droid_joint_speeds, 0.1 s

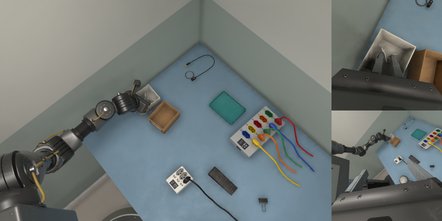R joints 86 38 -63 109 -66 28 -82, 476 -74 539, -16 77 -62, 93 -10 -35, 110. L joints -6 23 22 81 -19 -50 -147, 428 590 36, 43 31 -85, 50 -86 -6, 20. Torso joints 925. Camera 397 23 1208, 8 38 -92, 91 -40 -9

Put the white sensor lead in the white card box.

[0.00, 0.01, 0.00, 0.01, 0.00, 0.00, 0.00, 0.00, -0.11, -0.03, 0.25, 0.56, -0.45, -0.42, 0.29, 0.82, 0.000]
